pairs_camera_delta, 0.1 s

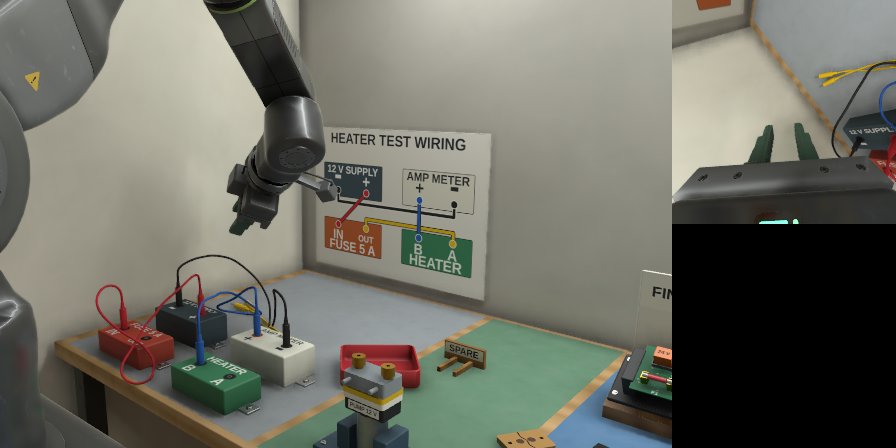R -153 -10 993, -44 47 76, -4 84 -54, 30. Base. Camera 347, 0 -98 -20

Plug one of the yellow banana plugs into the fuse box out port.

position x=-4 y=-5 z=+24 rotation rx=-4.0 ry=+4.0 rz=+7.9
